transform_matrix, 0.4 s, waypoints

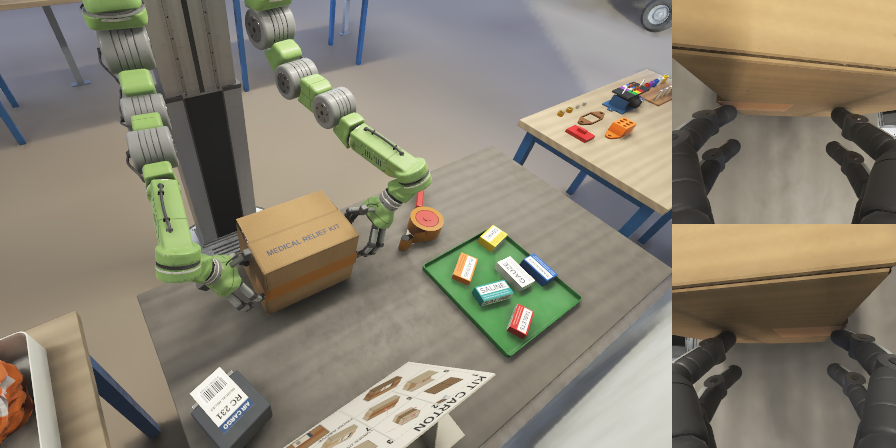R 633 -154 102, -12 51 -85, 99 -2 -15, 86, tips 19 -51 147, 18 51 147, -18 51 146, -18 -51 147. L 641 165 100, -15 -51 -85, -99 4 16, 85, tips 19 50 147, 18 -51 147, -18 -51 146, -18 50 146. Base. Camera 1169 -294 910, -55 40 -73, 53 84 7
right matrix: 0.096 0.988 -0.122 0.633 0.858 -0.020 0.513 -0.154 0.504 -0.154 -0.850 0.102; gripper: 0.086; thumb: 0.019 -0.051 0.147; index: 0.018 0.051 0.147; middle: -0.018 0.051 0.146; ring: -0.018 -0.051 0.147
left matrix: 0.048 -0.987 -0.155 0.641 -0.859 0.039 -0.511 0.165 0.511 0.157 -0.845 0.100; gripper: 0.085; thumb: 0.019 0.050 0.147; index: 0.018 -0.051 0.147; middle: -0.018 -0.051 0.146; ring: -0.018 0.050 0.146
base: 0.000 0.000 0.000

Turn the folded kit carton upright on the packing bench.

right matrix: 0.040 0.999 -0.010 0.631 0.857 -0.029 0.515 -0.183 0.514 -0.029 -0.857 0.105; gripper: 0.085; thumb: 0.020 -0.050 0.147; index: 0.018 0.050 0.146; ring: -0.018 -0.051 0.146
left matrix: 0.004 -0.998 -0.057 0.644 -0.858 0.026 -0.513 0.196 0.514 0.051 -0.856 0.105; index: 0.018 -0.050 0.147; ring: -0.018 0.051 0.146
